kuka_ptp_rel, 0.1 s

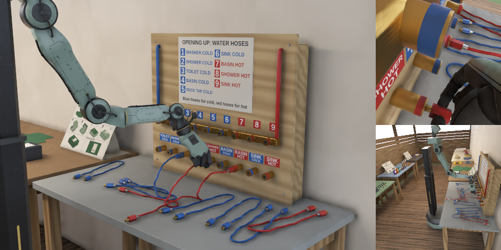R joints 19 22 68 -19 -70 87, 666 -240 99, 33 23 -91, -6 -96 -27, 2, tips 22 43 128, 25 74 129, 8 54 76, -13 52 67. Torso joints 822. Base. Camera -798 -1577 683, 71 68 -20, 69 -72 -1

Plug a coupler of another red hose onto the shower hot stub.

PTP_REL {A1 -0.19, A2 0.48, A3 -0.62, A4 -0.10, A5 0.08, A6 0.25}
GRIP(0.0)
SET_index({index_x 0.8, index_y -0.9, index_z -0.9})
